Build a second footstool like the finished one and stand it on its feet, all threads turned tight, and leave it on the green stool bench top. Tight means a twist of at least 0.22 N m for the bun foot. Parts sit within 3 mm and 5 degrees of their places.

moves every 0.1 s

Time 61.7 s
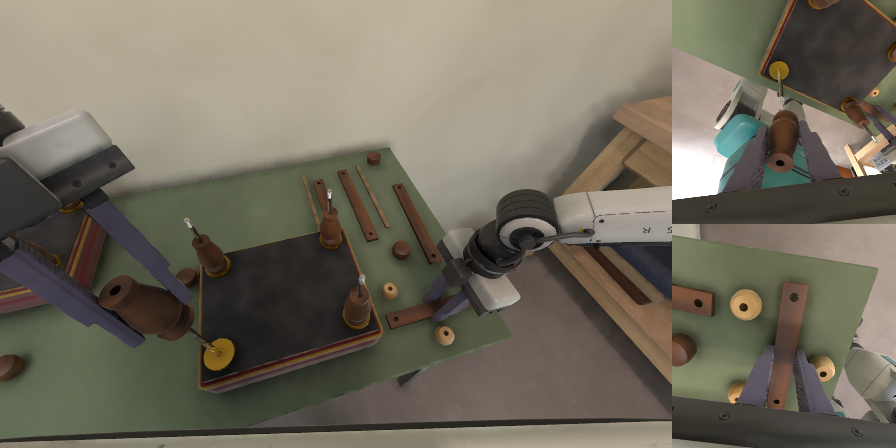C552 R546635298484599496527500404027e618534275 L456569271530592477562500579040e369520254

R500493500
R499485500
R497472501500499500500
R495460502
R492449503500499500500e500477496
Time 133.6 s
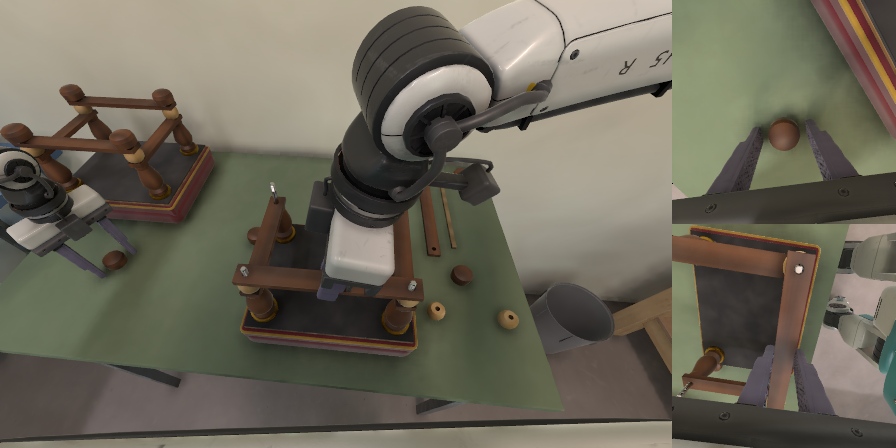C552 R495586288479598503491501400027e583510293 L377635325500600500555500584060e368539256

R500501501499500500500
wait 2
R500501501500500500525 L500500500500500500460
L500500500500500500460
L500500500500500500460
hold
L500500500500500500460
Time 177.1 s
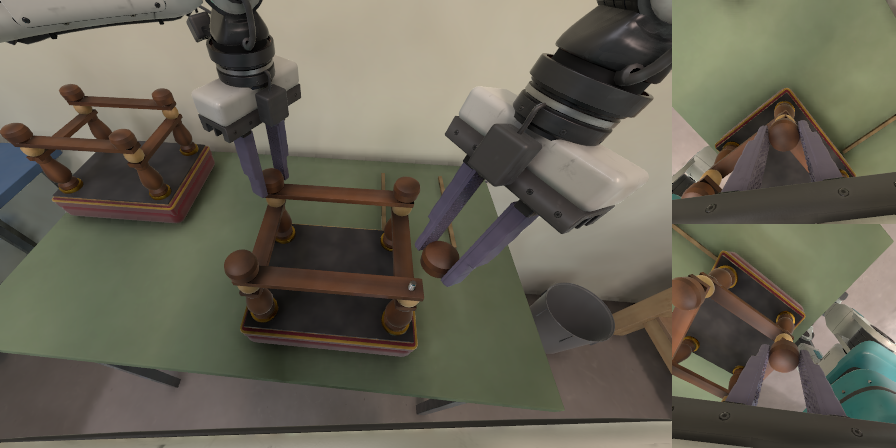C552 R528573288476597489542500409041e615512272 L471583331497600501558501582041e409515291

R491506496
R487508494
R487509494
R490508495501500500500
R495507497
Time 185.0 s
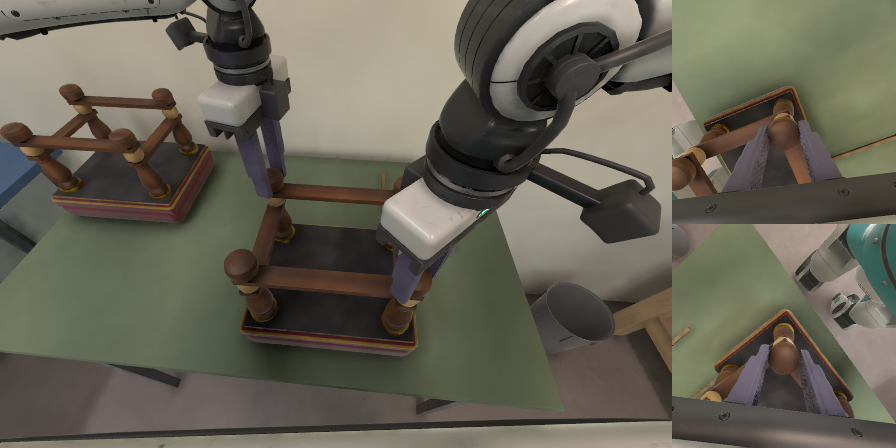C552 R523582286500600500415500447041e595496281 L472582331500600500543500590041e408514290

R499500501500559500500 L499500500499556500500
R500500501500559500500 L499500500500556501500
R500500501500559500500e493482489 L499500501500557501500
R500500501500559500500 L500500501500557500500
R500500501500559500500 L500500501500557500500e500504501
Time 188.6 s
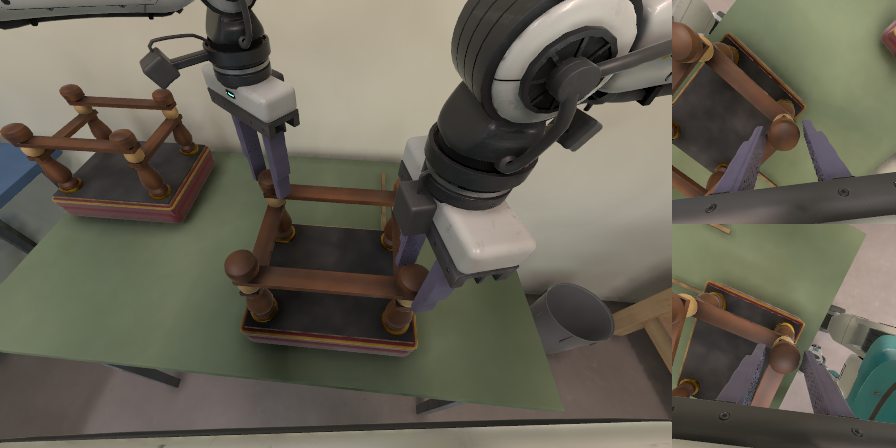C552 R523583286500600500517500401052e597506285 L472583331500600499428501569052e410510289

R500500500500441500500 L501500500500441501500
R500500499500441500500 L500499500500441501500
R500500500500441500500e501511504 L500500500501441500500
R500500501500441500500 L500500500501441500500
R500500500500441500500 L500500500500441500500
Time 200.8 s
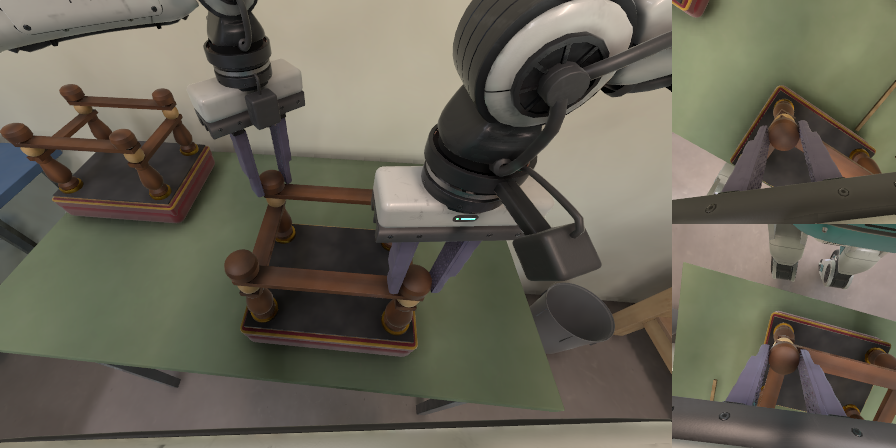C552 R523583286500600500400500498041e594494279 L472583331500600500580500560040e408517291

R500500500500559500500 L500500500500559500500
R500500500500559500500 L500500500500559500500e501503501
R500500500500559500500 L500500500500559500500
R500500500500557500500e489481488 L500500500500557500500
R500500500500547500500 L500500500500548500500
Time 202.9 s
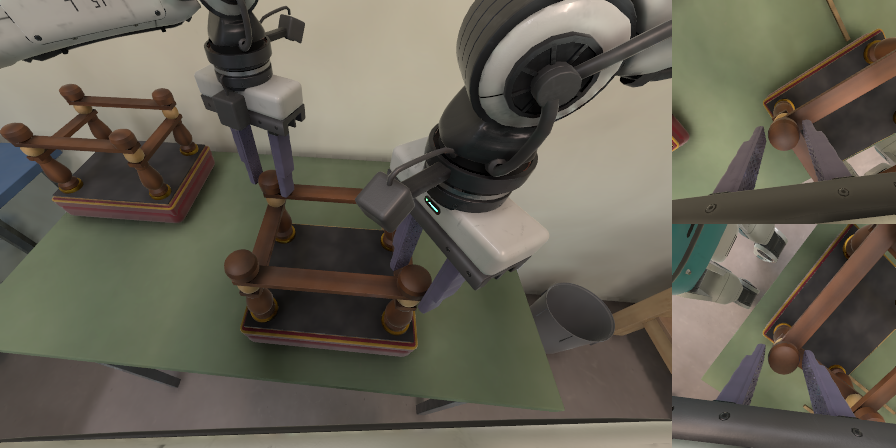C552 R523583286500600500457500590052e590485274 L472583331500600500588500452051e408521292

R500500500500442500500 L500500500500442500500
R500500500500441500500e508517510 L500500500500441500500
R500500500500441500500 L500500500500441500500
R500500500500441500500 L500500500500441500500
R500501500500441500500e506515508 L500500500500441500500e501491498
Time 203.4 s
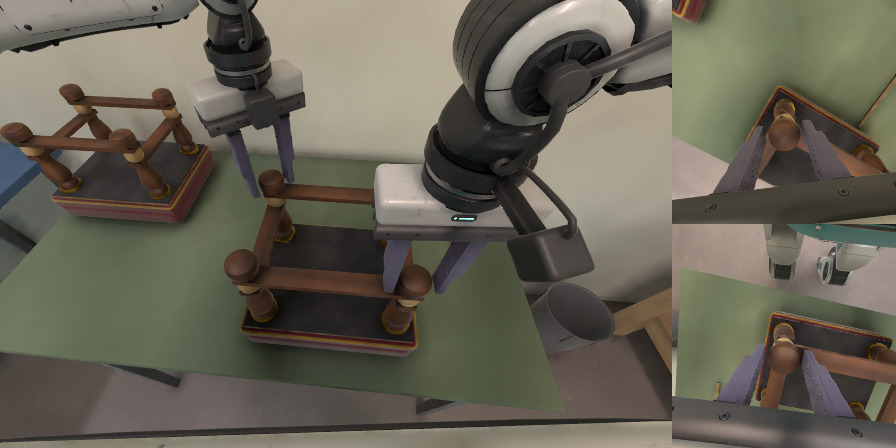C552 R523583286500600500400500503052e594495280 L472583331500600500583500556051e408517291

R500501501500441500500 L500500500500441500500
R500500500500441500500 L500500500500441500500
R500500500500441501500e504514506 L500500500500441500500
R500500500500441500500 L500500500500441500500
R500500500500441500500 L500500500500441500500
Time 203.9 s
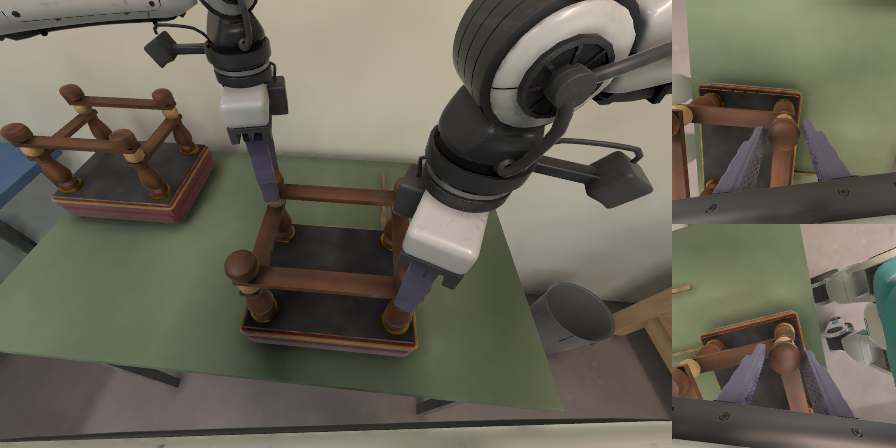C552 R523583286500600500464500407052e597503284 L471583331500600500475500597051e409513290

R499500500500441500500e502513505 L500500500500441500500e503490498
R500500500500441500500 L500500500500441501500
R500500499500441500500 L501499500500442501500
R500500500500441500500e500512505 L500500500500442500500
R500500501500441500500 L500500500501441500500
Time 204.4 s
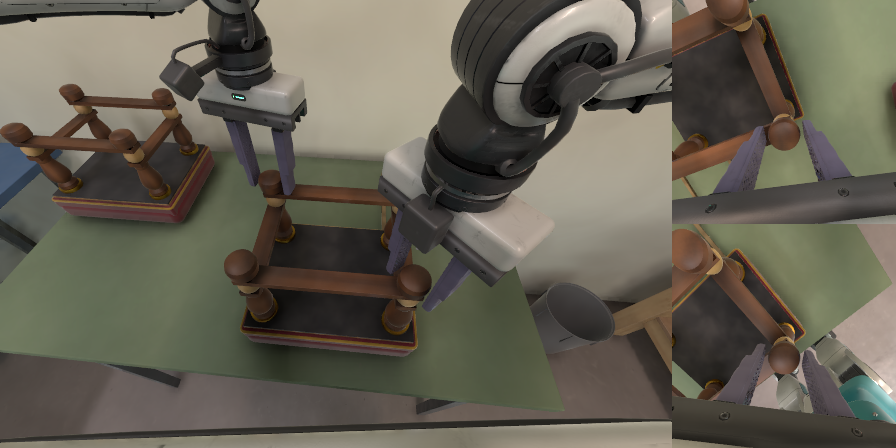C552 R522583286500600500560500420052e598510287 L472583331500600499405500532051e410508289

R500500500500441500500e501509503 L500500500501441500500
R500501499500441500500 L500500500500441500500
R500500500500441500500 L500500500500441500500e506487496
R500500500500441500500 L500500500500441500500
R500500500500441500500e500511504 L500500499500441500500
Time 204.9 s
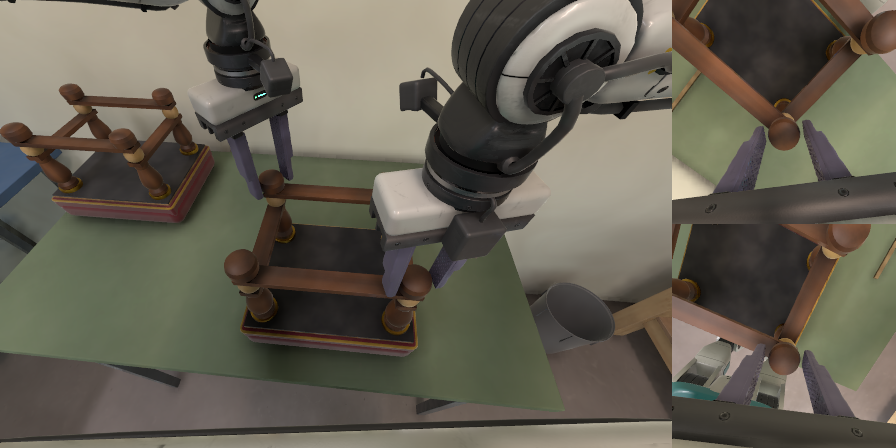C552 R523583286500600500596501530052e598516289 L472583331500600500438500421051e413502286

R500500500500441500500 L500500500500441500500
R500500500501443500500e498509503 L500500500500443500500
R500500500501452500500 L500500500500453500500
R500500500500464500500 L500499500500465500500
R500500500500480500500 L500500500499480500500
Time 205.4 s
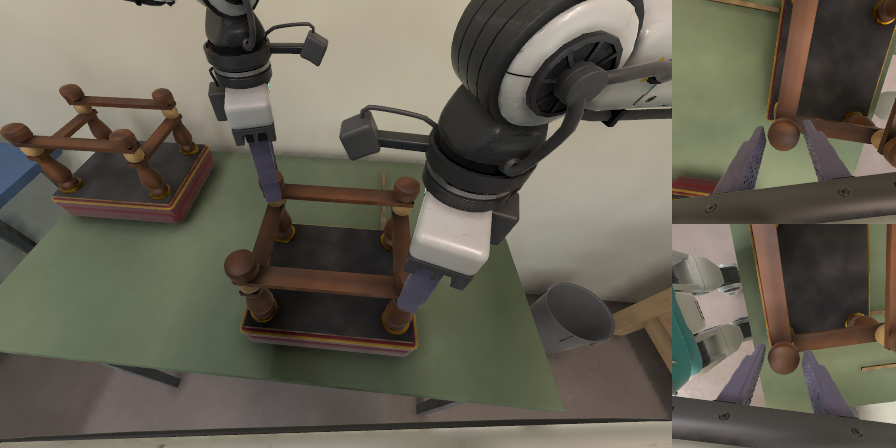C552 R523583286500600500537500593052e598521290 L472583331500600500522500402051e415497285

hold
hold
hold
R500500500500500500460 L500500500500500500460
R500500500500500500460 L500500500500500500460
R500500500500500500460 L500500500500500500460
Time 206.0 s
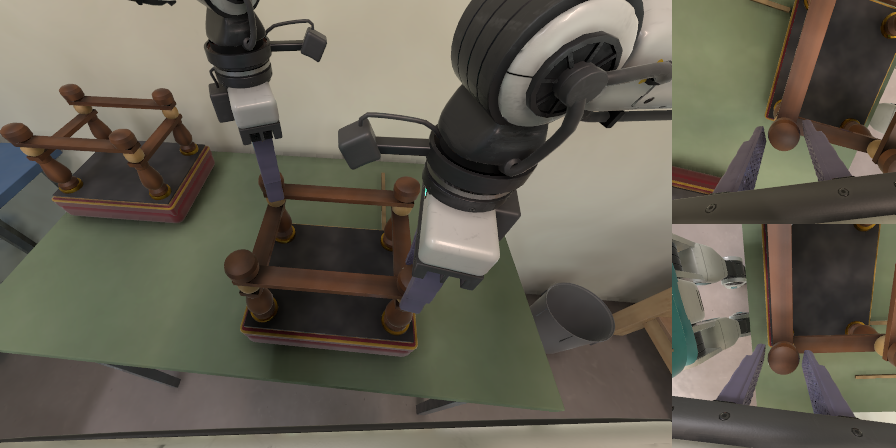C552 R523583286500600500526500596046e598522290 L472583331500600500533500406051e416497285

R500500500500500500460
R500500500500500500490 L500500500500500500490
R500500500500500500490 L500500500500501500490
R500500500500502500490 L500500500500503500490
R500500500500514500500e500493498 L500500500500514500500
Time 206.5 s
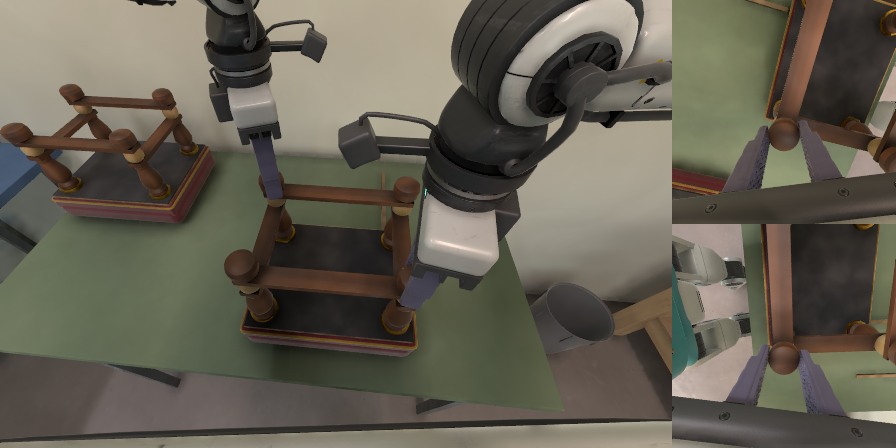C552 R523583286500600500527500596041e598522290 L472583331500600500531500405040e416497285

R500500500500528500500 L500500500500527500500
R500500500500543500500 L500500500500542500500
R500500500500553500500 L500500500500553500500
R500500500500557500500e500489497 L500500500500558500500e494509503
R500500500500559500500 L500500500500559499500
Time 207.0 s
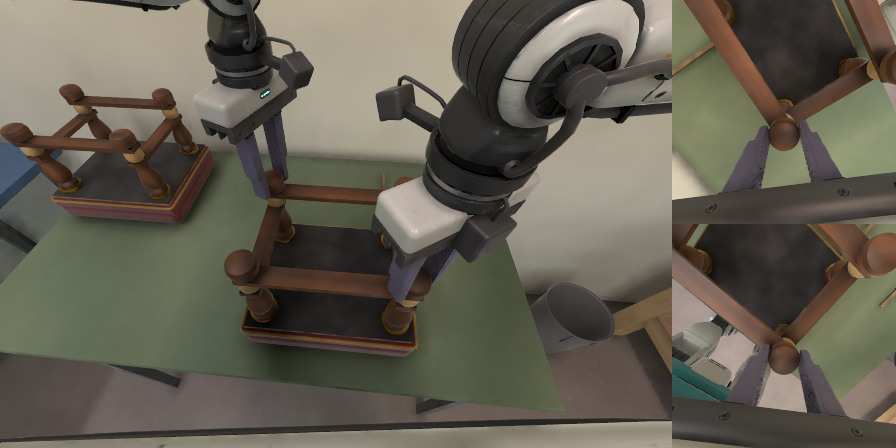C552 R523583286500600500594500535041e598517289 L472583331500600500443500418040e413502287

R500500500499559500500 L500500500500559499500
R500500500499559500500e499488496 L500500500500559500500
R500500500500559500500 L500500500500559500500
R500500500500559500500 L500500500500559499500
R500500500500559500500e499487495 L500500500500559499500
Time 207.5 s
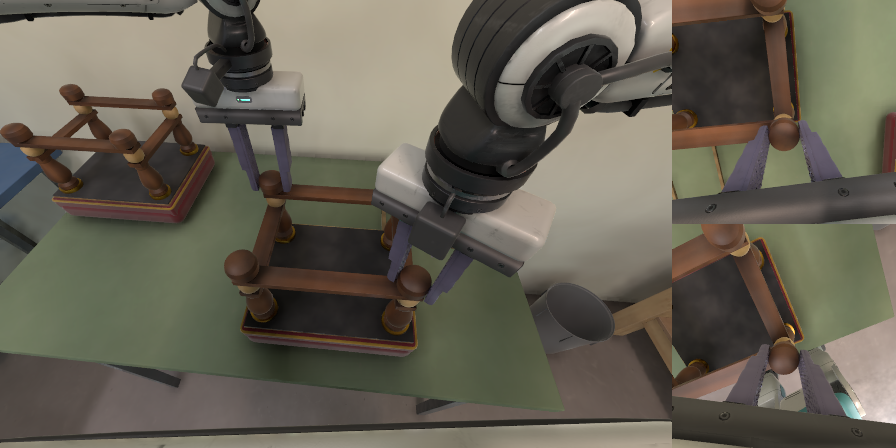C552 R523583286500600500580500440041e598511287 L472583331500600500400500505040e410508288

R500500500500559500500 L500500500500559499500
R500500500500559500500 L500500500500559499500e498507502
R500500500500559500500 L500500500499559500500
R499500500500559500500e497486495 L500500500499559500500
R499500500499559500500 L500500500499558499500
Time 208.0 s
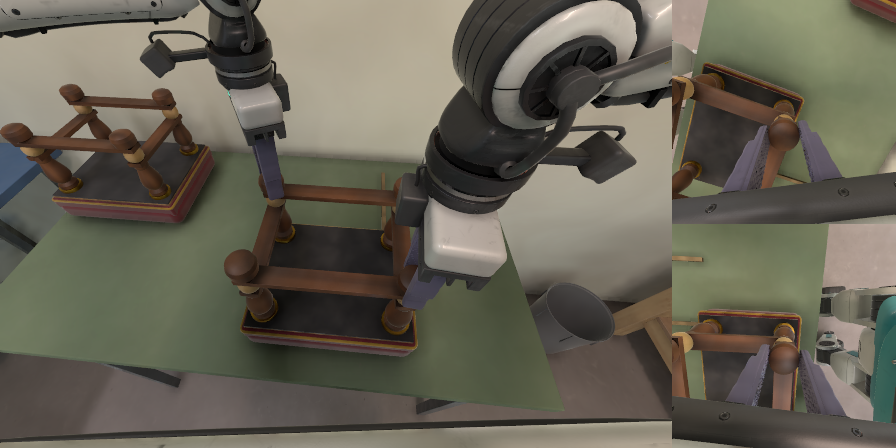C552 R523583286500600500470500404041e597504284 L471583331499600500470500596040e409512290

R499500500499559500500e497485494 L500500500499558499500
R499500500499559500500 L500500500499559499500
R499500501500559500500 L500500500499559500500
R499500501500559500500e496485492 L500500500499559500500e501505501
R500500501500559500500 L500500500499559500500
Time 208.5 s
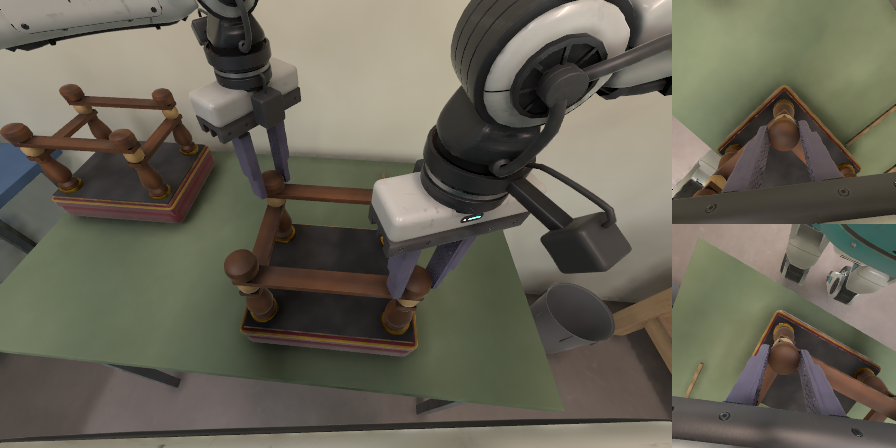C552 R523583286500600499401500484041e595496281 L472583331500600500572500569040e408516291

R500500501500559500500 L500500500499559500500
R500500501500559500500e494482490 L500500500500559500500
R500500501500559500500 L500500500500559500500
R500500501501558500500 L500500500500559500500
R500500501501557499500 L500500500500557500500
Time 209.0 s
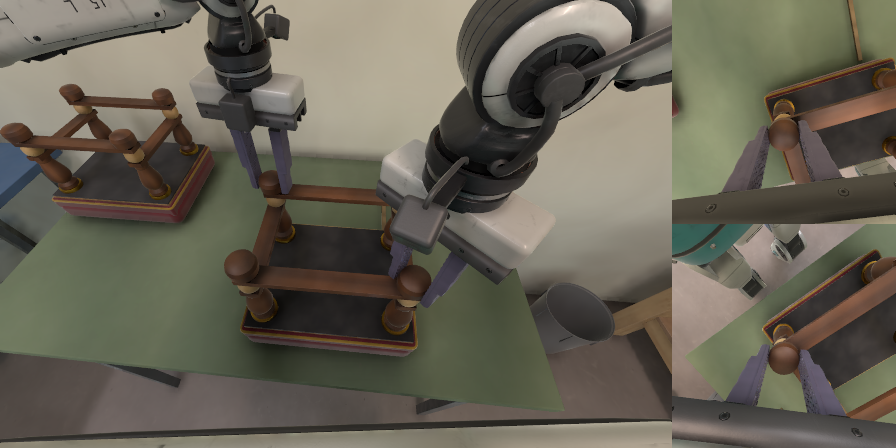C552 R523583286500600500442500581041e592487275 L472584331500600500594500466040e408521291

R500500501500548500500 L500500500500548500500e501502501
R500500501500535500500 L500500500500536500500
R500500501500519500500 L500500500500520500500
R500500501500507500500
hold
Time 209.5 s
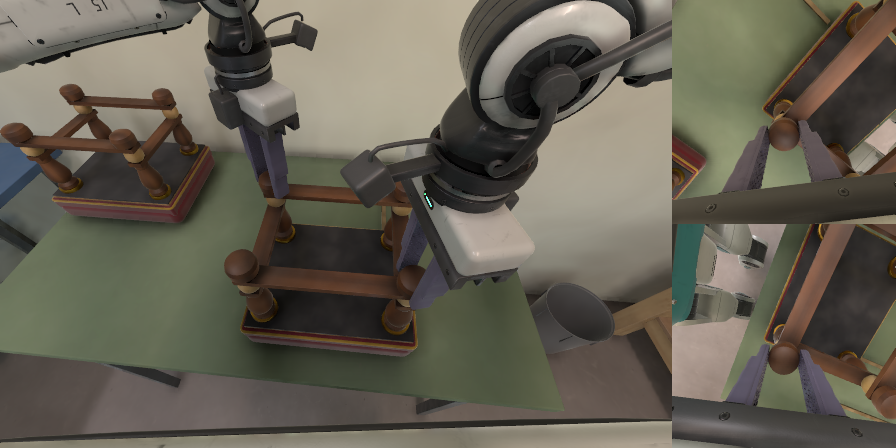C552 R523583286499600500483500599041e589482272 L472584331500600500570500429040e408522292

hold
R500500500500499500512 L500500500500500500512
hold
hold
hold
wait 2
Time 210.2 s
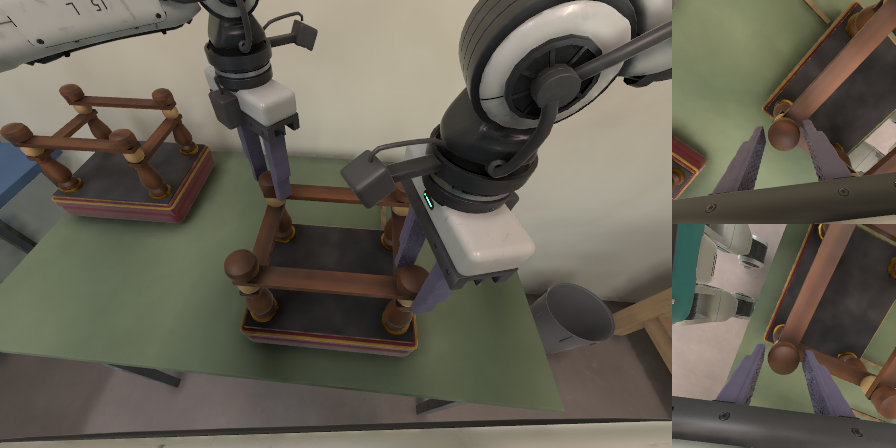C552 R522583286499600500483500598053e589482272 L472584331500600500570500429052e408521292

R500500500500498500500 L500500500500498500500
R500500500500486500500 L500500500500487500500
R500500500500472500500 L500500500500472500500
R500501500500458500500e506511508 L500500500500457500500
R500500500500447500500 L500500500500447500500
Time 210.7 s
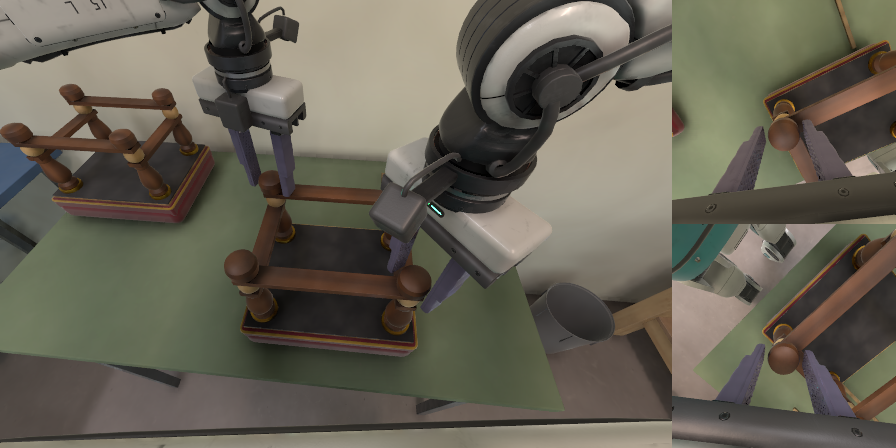C552 R523583286499600500446500584053e591486274 L472584331500600500592500461052e408521291

R500500500501442500500 L500499500500443500500e500492498
R500500500501441500500 L500500500500442500500
R500500500500441500500 L500500500500441500500
R500500500500441500500e505516509 L500500500500441500500
R500500500500441500500 L500500500500441500500
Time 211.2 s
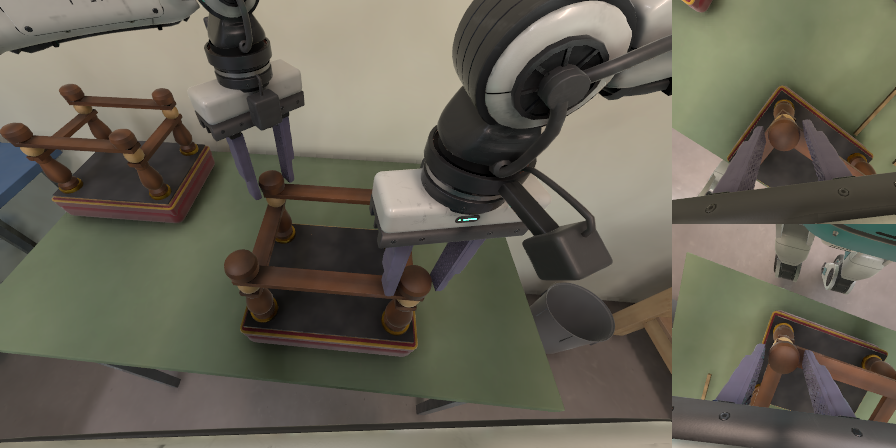C552 R523583286500600500402500478053e595495280 L472584331500600500569500573052e408517291

R500500500500441500500 L500500500500441500500e502490498
R500500501500441500500 L500500500500441500500
R500500500500441500500e504513506 L500500500500441500500
R500500500500441500500 L500500500500441500500
R500500500500441500500e503512505 L500500500500441500500
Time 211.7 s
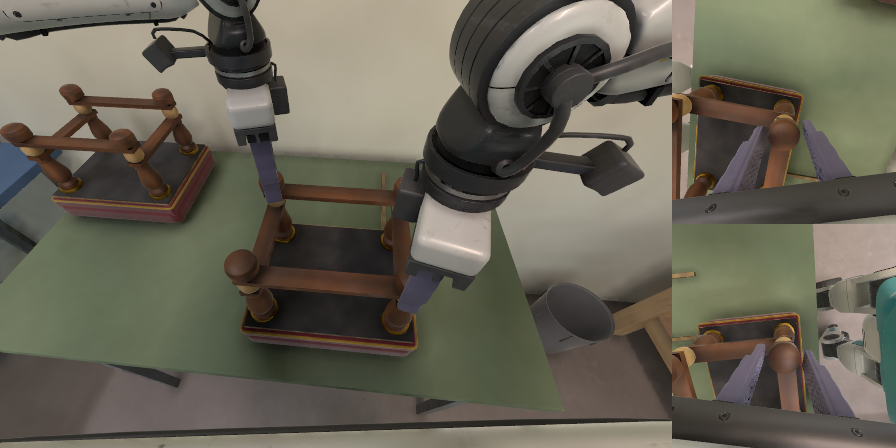C552 R523583286500600500477500403053e597503284 L472584331500600500465500594052e409513290

R500501500500441500500 L501499500500442500500
R500501500500441500500 L500500500500442500500
R500500500500441500500e502511504 L500500500500441500500
R500500500500441500500 L500500500500441500500e503488497
R500500500500441500500 L500500500500441501500
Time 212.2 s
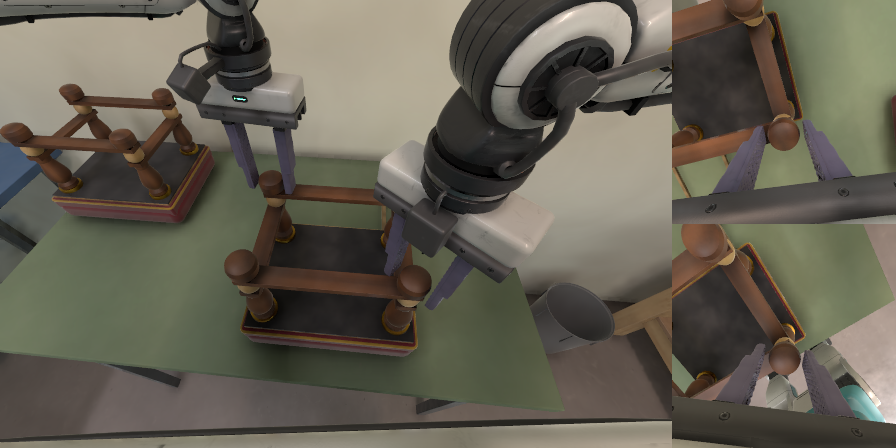C552 R523583286500600500578500437053e598510287 L472584331500600499401500510052e410509289

R500500500500441500500 L500500500500441501500
R500500500500441500500e501510503 L500500500501442500500
R500500500500441500500 L500499500501442500500
R500500499500441500500 L500500499500441500500
R500500500500441500500e499510503 L500500500500441500500e507487496
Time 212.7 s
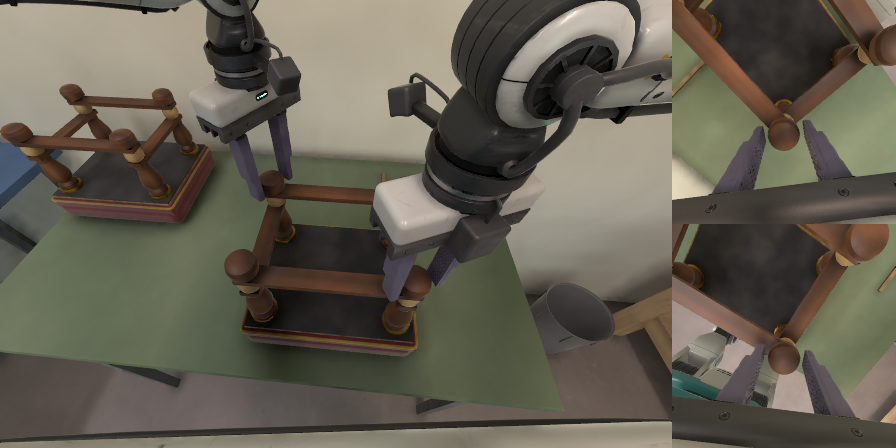C552 R523583286499600500591501542053e598517289 L472583331500600500447500415052e412503287

R500500500500441500500 L500500500500441500500
R500500500500442500500 L500499500500443500500
R500500500501452500500e500506502 L500500500500453500500
R500500500501464500500 L500500500500465500500
R500500500500480500500 L500500500500481500500
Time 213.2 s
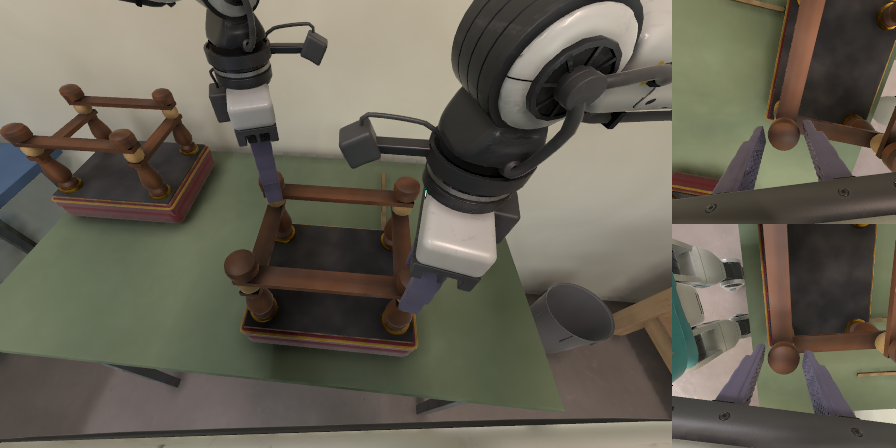C552 R523583286499600500530500596053e598521290 L472583331500600500526500403052e415497285

L500500500499494500500
hold
L500500500500500500500
hold
hold
R500500500500500500460 L500500500500500500460
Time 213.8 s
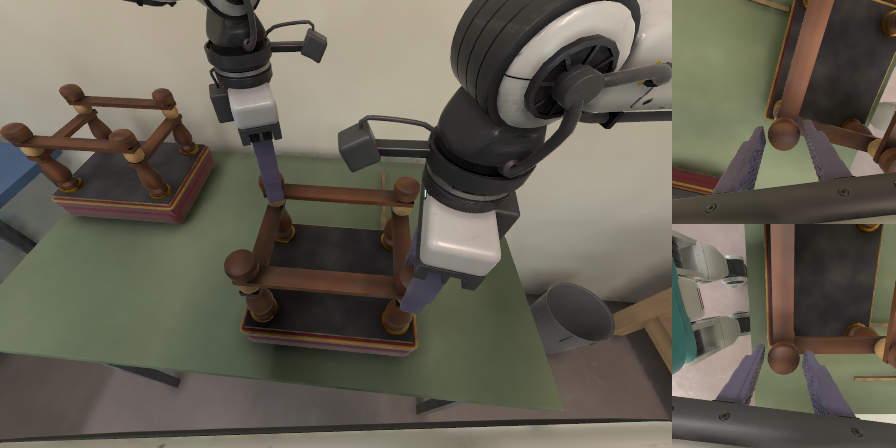C552 R523583286499600500524500597053e598521290 L472583331500600500532500405052e416497285

R500500500500500500460 L500500500500500500460
R500500500500500500460 L500500500500500500460
L500500500500500500460
L500500500500500500490
R500500500500500500490 L500500500500500500490
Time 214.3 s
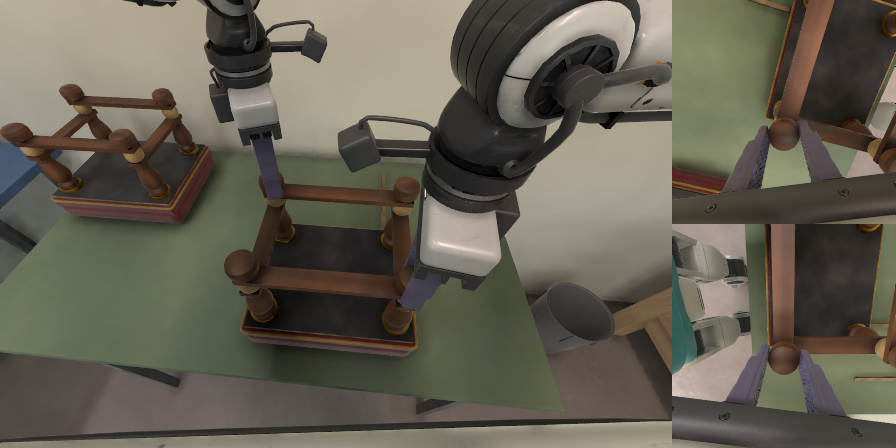C552 R523583286499600500524500597041e598521290 L472583331500600500532500405040e416497285

R500500500500502500490 L500500500500502500490
R500500500500511500490 L500500500500513500500
R500500500500523500500 L500500500500525500500
R500500500500536500500 L500500500500538500500
R500500500500545500500e501490497 L500500500500548500500
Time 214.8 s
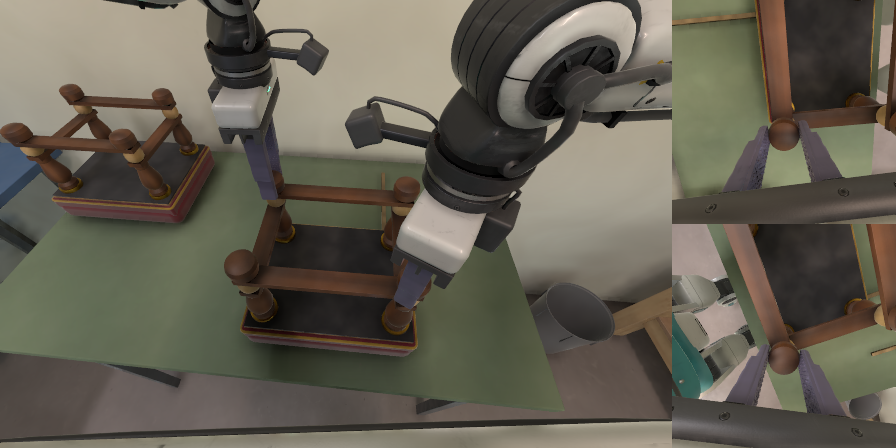C552 R523583286499600500562500579041e598520290 L472583331500600500487500401040e414499286

R500500500500548500500 L500500500500552500500
R500500500500549500500 L500500500500553500500
R500500500500549500500e500490497 L500500500500553500500
R500500500500549500500 L500500500500553500500
R500500500499549500500 L500501500500553500500e497507502
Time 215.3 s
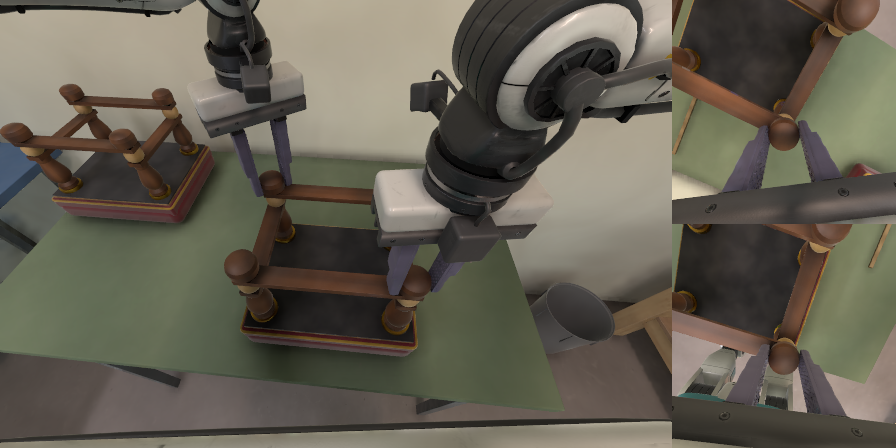C552 R523583286500600500600500498041e598515288 L472583331500600500410500457040e411505288

R500500500499549500500 L500501500499553500500
R500500500500550500500e498490497 L500501500499553500500
R500500500500550499500 L500501500500553500500
R500500500500549500500e499489496 L500501500500553500500
R500500500499550500500 L500501500500553500500
